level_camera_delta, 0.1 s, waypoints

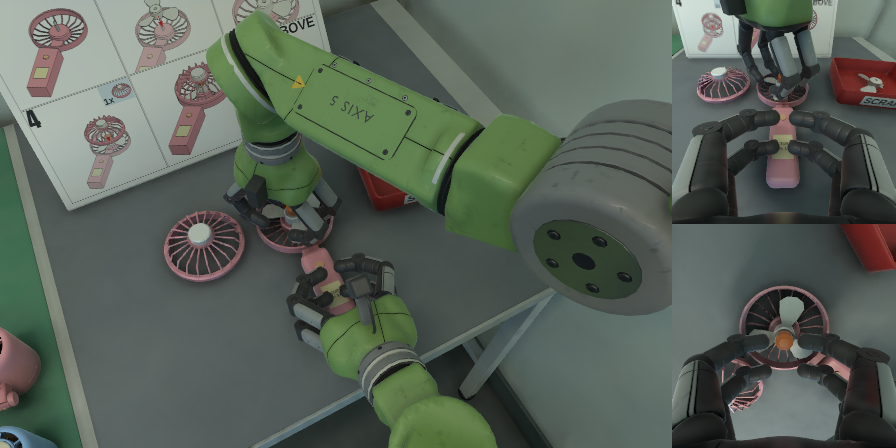R -69 576 368, 0 100 0, 90 0 -43, 27, tips 19 -22 131, 18 22 131, -18 22 131, -18 -22 131. L -11 560 280, -35 44 83, 92 0 40, 8, tips 18 12 131, 18 -12 131, -18 -12 131, -18 12 131. Base. Camera 604, -1 85 53, 100 1 0

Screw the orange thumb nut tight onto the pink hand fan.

R510501499499437500501t500500500i500500500m500500500r500500500 L498512498499501500499t500500500i500500500m500503500r500508505 B500500500
